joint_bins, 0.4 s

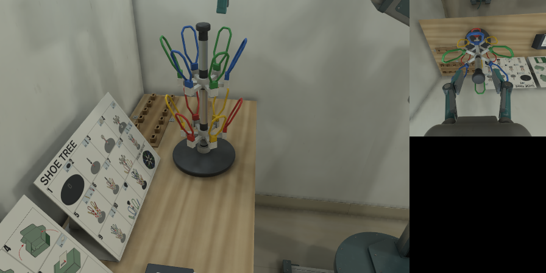R joints 6 114 135 135 1 -110 -5, 731 -68 531, 7 0 -100, 0 100 0, 60. Torso joints 705. Base. Camera 652 834 749, 12 -80 -59, -99 -14 -1

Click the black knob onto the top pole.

130 136 110 110 129 129 127 159 128 128 128 128
